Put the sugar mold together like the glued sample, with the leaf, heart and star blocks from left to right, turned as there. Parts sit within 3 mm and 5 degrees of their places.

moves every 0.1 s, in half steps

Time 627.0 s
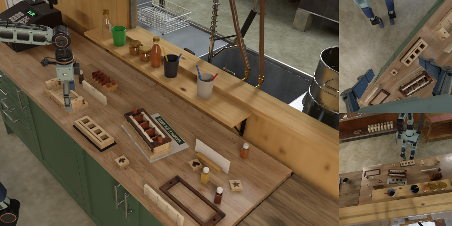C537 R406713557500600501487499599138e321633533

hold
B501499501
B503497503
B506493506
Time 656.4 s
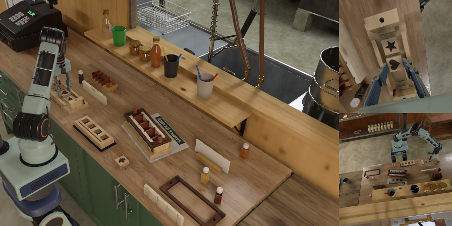C537 R364777665500600500427500431048e385663591

R500506500
R500506500
R500508500
R500510500
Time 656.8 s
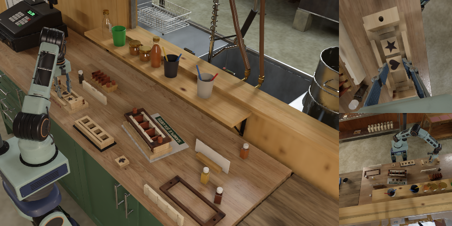C537 R364778665500600500427500431048e385664591

R500510500
R500506500
hold
hold
R500504500500500500510
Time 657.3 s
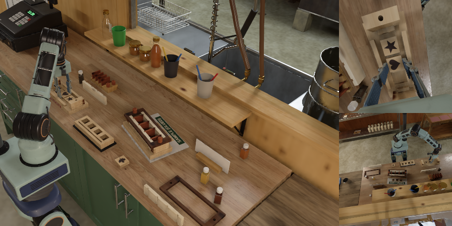C537 R364779665500600500427500431048e385665592

R500504500500500500506
hold
hold
hold
hold
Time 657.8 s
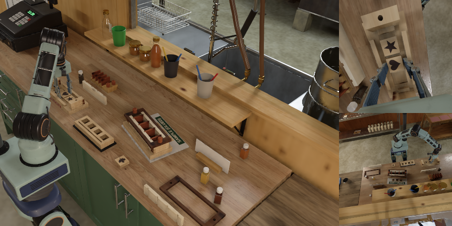C537 R364779665500600500427500431054e385665592

R500460500
R504420496500502500506
R518402478500504500500
R534414454500508500500
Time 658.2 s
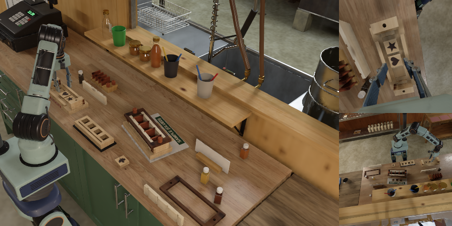C537 R365766663500600500426500432059e386658586

R556438430500518500500
R570466408498528500500
R580486398498536500500
R582496394498540500500
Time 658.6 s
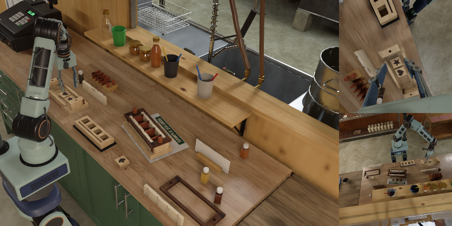C537 R380757645500600501415501448060e390643568

R580500396498544502500
R580502396498546500500
R580500396498546500500
R580500396498548500500
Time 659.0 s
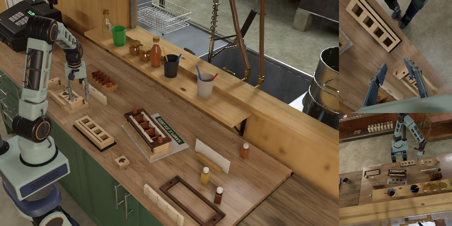C537 R397757622500600501402500479060e390634551

R582500396498550500500
R580500396496550500500
R580500396496550500500
R580500396498550500500
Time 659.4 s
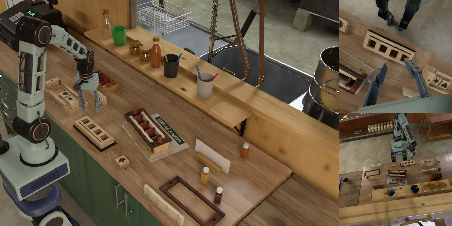C537 R415757600499600501401499517060e388630538

R580500396498550498500
R580500398498548498500
R582500396498546500500
R580500398498544500500
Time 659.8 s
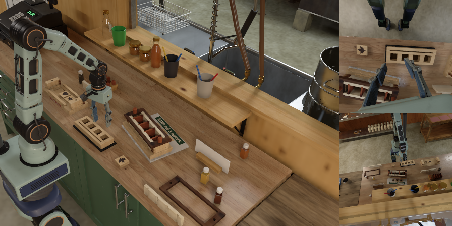C537 R432757577499600501414499551060e387628529

R580504396496542500500
R580510398496538498500
R576524404498532498500
R568540414498526498500
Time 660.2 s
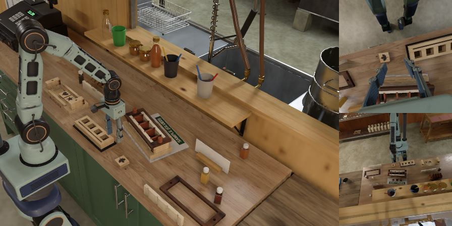C537 R449759555499600501432499574060e392629528

R548556442498516498500
R526564470
R510554490
R502536500
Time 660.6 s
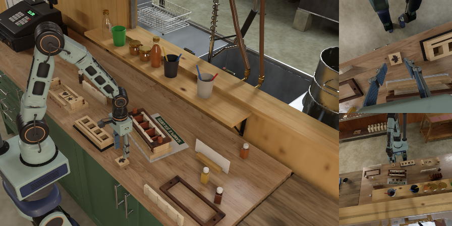C537 R456771547500600500438499579060e404632532

R500520502
R500512502
R500508500
R500506500
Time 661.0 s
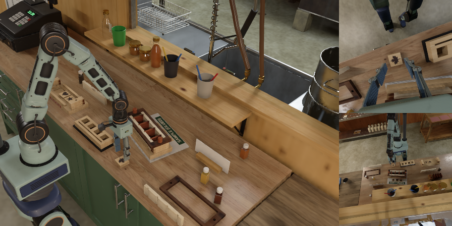C537 R456775547500600500438500578060e406633533

hold
R500502500
hold
hold
hold
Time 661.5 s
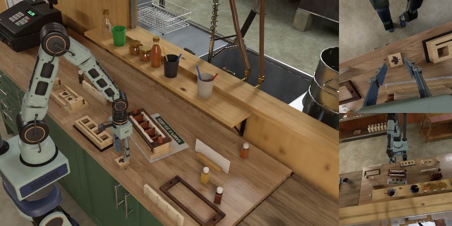C537 R456775547500600500438500578060e407633533

R498518500
R498534500500502500500
R500538500
R500532500
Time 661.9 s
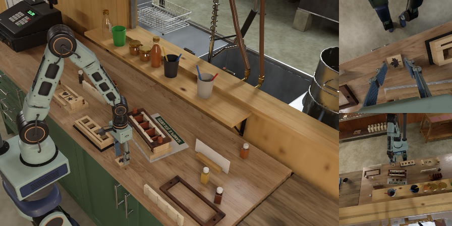C537 R456782547500600500439500579060e412636535

R500522500
R500512500
hold
hold
R500500498500500500477
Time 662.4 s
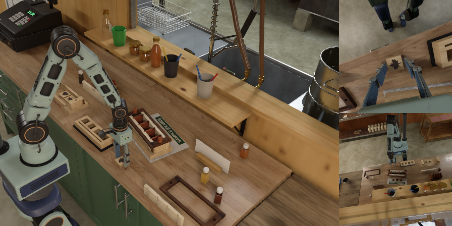C537 R456784547500600500439500579060e414637536

hold
R500500500
hold
hold
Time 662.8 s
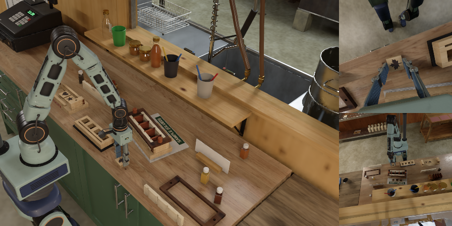C537 R456784546500600500439500579048e414637536

hold
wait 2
R500464500
R500424502
R492396508
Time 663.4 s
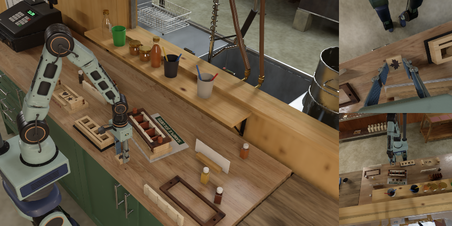C537 R456776547501600500438500579048e407634533

R484392520500498502500
R466406544498490502500
R446432566498482502500
R432462586500476500500
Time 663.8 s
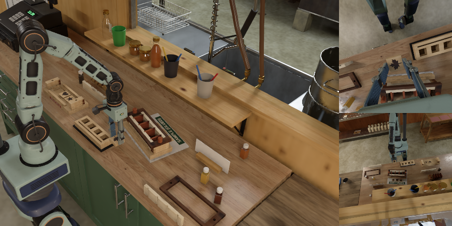C537 R449756556501600500433501574048e389628526

R424486596500470502500
R422498600500466502500
R422500602502464502500
R420500600502462502500
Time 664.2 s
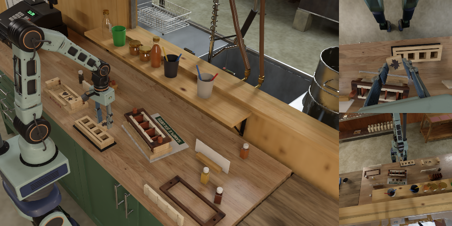C537 R432754577501600499417501556048e385628528

R422500598502460502500
R422502600502458502500
R420502602502458502500
R422500600502458502500
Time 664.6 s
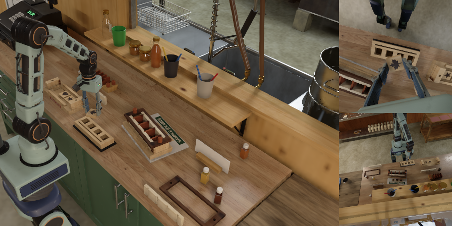C537 R415754598501600499404501528048e387629536

R422500600502456502500
R422500602502454502500
R422500600502456500500
R422500600502458500500
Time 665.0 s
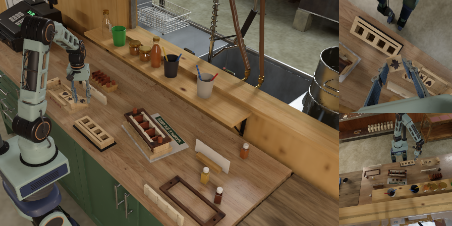C537 R398754620500600499400500495048e389633549

R422500600502458502500
R422500600502458502500
R422500600502460500500
R422500600502462500500
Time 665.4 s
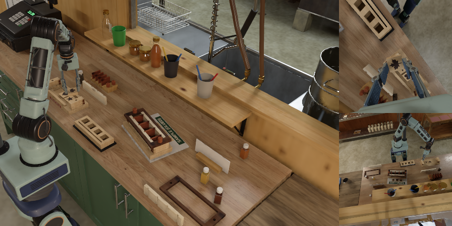C537 R381754642500600499407500464048e389641566

R424502598502464500500
R422506600502464502500
R424516598502468502500
R430538590502472500500
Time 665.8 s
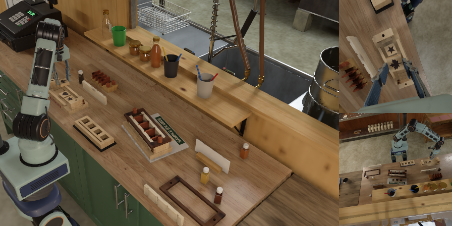C537 R364756663500600499419499441048e385655584

R438558578502476500500
R458570554504486500500
R480568528
R494550510
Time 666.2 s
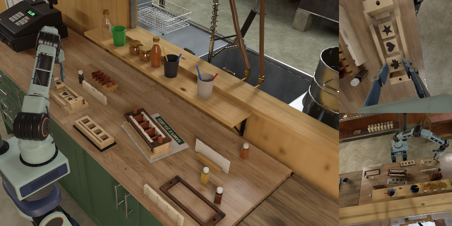C537 R354769675500600499427500432048e379671596

R498534502502500502500
R500520500
R502512500500500500500
R502506500
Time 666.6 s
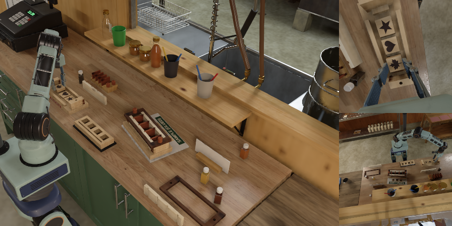C537 R354775676500600500427500432048e379673597

R500506500
hold
R500502500
hold
hold
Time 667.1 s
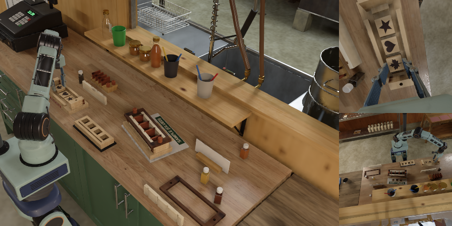C537 R354776676500600500427500432048e379673598

R500502498
R500506498
R500506500500498500500
R500506500
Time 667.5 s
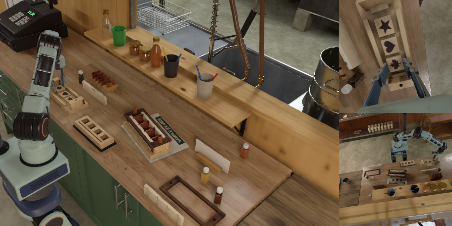C537 R354777675500600500427500432048e379673598

R500506500
R500508500
R500510500
R500510500
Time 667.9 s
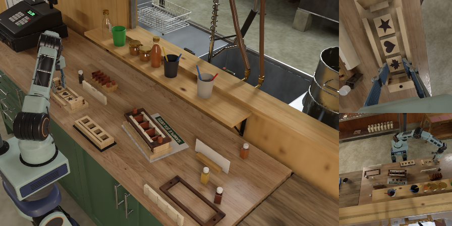C537 R354778675500600500427500431048e379674598

hold
R500502500
hold
hold
R500502500500500500510
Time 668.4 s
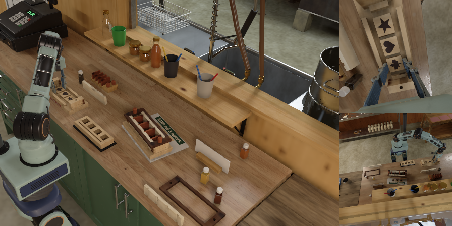C537 R354779675500600500427500431048e379674598

R500502500500500500506
hold
hold
hold
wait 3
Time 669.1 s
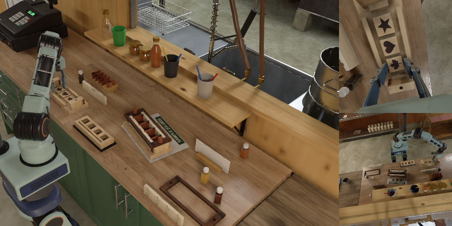C537 R354779675500600500427500431054e379674598

R500464500
R504428500500500500471
R522410500
R544416500
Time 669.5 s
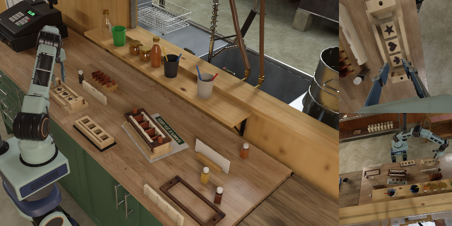C537 R356767675500600501427500431045e380669595

R578436500
R604460500
R618482500
R622498500
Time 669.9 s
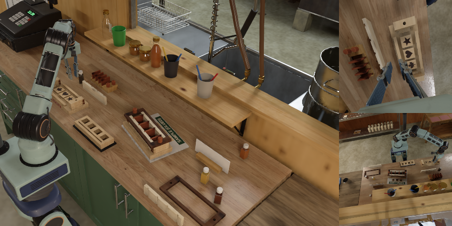C537 R380757676500600500427500431025e389665591

R618510500
R614518500
R592528500
R564534502
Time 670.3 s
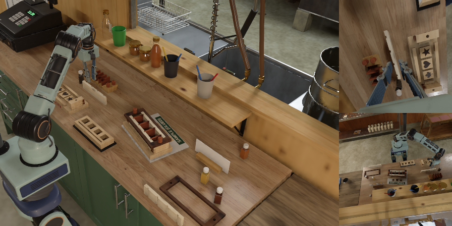C537 R402761676499600500427500431025e400668590

R532532502
R512526500
R502518498
R500510500
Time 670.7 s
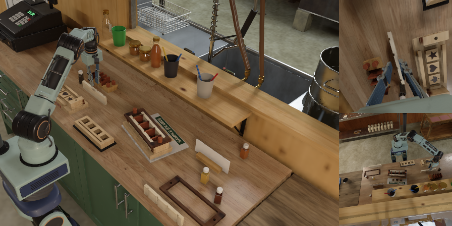C537 R404766676500600500427500431025e402670591

R500504500
R500502500
hold
hold
R494508502
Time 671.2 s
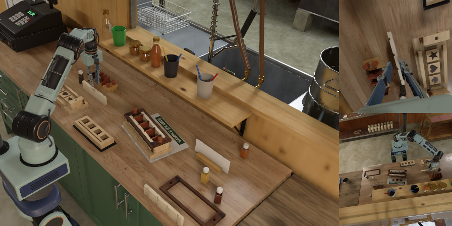C537 R404767676500600500427500431025e402670592

R490516502500502500500
R490524502
R494528500
R496540500
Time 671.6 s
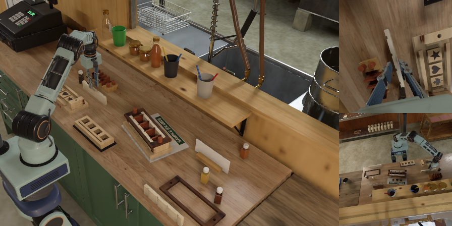C537 R403772676500600500427500432025e402672593

R498546500
R500538500
R500520500
R500508500
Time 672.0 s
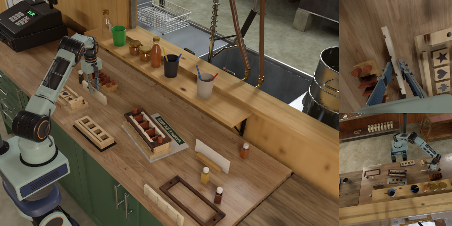C537 R403779676500600500427500432025e402675595

R500502500
hold
R500500500500500500475
hold
hold
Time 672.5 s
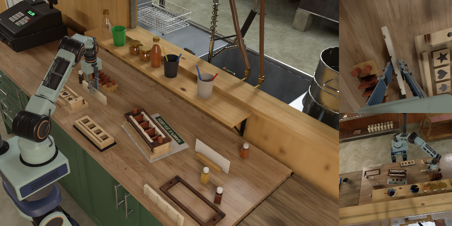C537 R403779676500600500427500432018e402675595

hold
hold
hold
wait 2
R500462500
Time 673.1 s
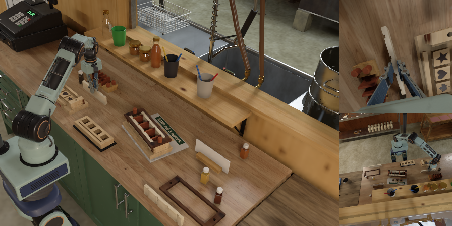C537 R403779676500600500427500432013e402675595

R498422500
R490392496
R476388490
R446408480
